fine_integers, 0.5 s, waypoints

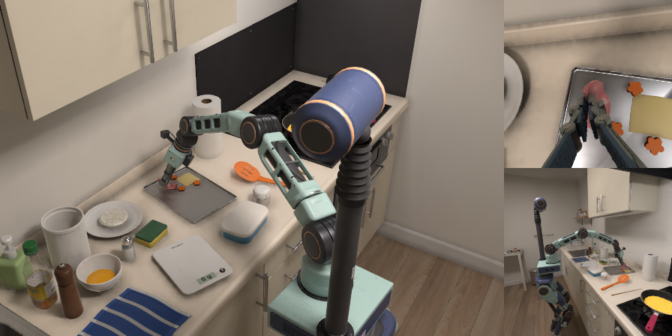R 782 -148 52, 43 13 -89, 27 -96 -1, 4. Base. Camera -474 977 1194, 51 -66 -55, -79 -61 0
78215,-14840,5222,-29624,-4132,-7013,450,0,0,0

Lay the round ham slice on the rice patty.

79773,-8394,13188,-29437,-4895,-6908,0,-11,-13,0
